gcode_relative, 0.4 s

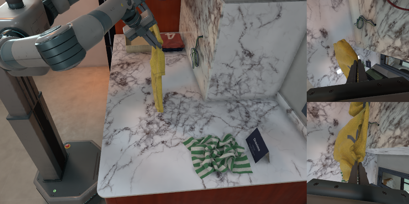R 664 -122 470, 56 25 -79, 82 1 58, 4. L 662 134 469, 56 -23 -80, 82 1 57, 4. Base. Camera 602 -1049 959, 3 75 -66, 100 -5 -1

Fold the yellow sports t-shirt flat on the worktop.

T1 G91 G1 X40.8 Y-1.0 Z-21.4 A0.0 B-14.2 C-0.2 S0.0
T2 G91 G1 X40.9 Y1.5 Z-21.0 A0.0 B-14.1 C0.1 S0.0
